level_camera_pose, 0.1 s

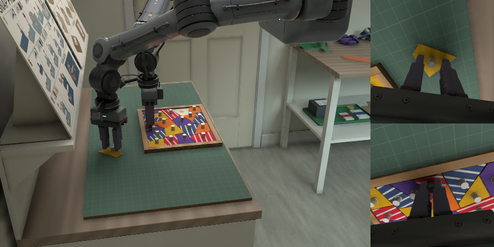R -123 607 1249, 0 100 0, -13 0 99, 10. L -227 615 1097, 0 100 0, -94 0 35, 30. Base. Camera 1499, 0 44 90, 100 1 0
R469652562500600500487500599010 L443654524500600500406500535030 B500500500

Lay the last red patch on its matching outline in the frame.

R469653562500600500487500599000
